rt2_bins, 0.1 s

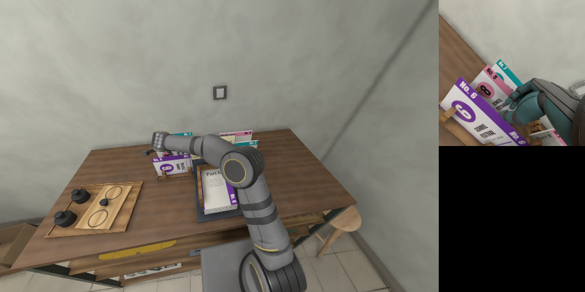R 575 292 189, 14 0 -99, 99 0 14, 13, tips 13 27 104, 18 52 105, 3 52 106. Base. Camera 22 145 695, 73 -13 -67, -17 -99 0

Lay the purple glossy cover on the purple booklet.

0 128 128 125 128 128 128 215 128 128 128 128 128 128 128 128 128 128 128 128
